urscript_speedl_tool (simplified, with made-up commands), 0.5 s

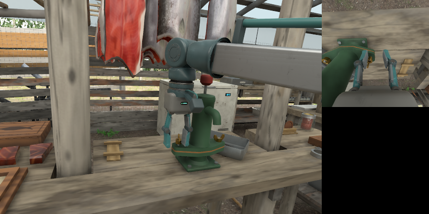R 54 207 489, 0 100 0, -95 0 -33, 40. Base. Camera 297, 1 23 97, 100 -6 0

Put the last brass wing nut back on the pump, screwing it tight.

speedl(in_tool([-0.084, 0.038, 0.000, 0.00, 0.00, 0.00]), a=5)
rq_move(148)
set_base([0.000, 0.000, 0.000])
